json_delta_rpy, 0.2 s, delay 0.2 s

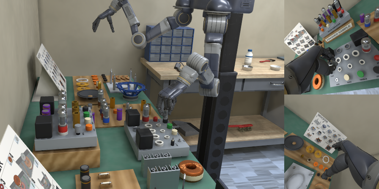R 540 -376 375, 0 0 -100, 100 0 0, 96, tips 15 -12 123, 21 106 124, 4 106 125, -13 107 122, -28 104 102. L 387 464 151, 0 0 -100, -98 -17 0, 11, tips 16 -34 124, 24 -61 125, 7 -60 125, -10 -42 56, -22 -42 51. Base. Camera 774 1481 595, -25 -91 -33, -97 25 6

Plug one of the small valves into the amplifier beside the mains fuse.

{"left": {"position": {"x": -1.7, "y": 5.1, "z": -22.8}, "grip": 0.00}}
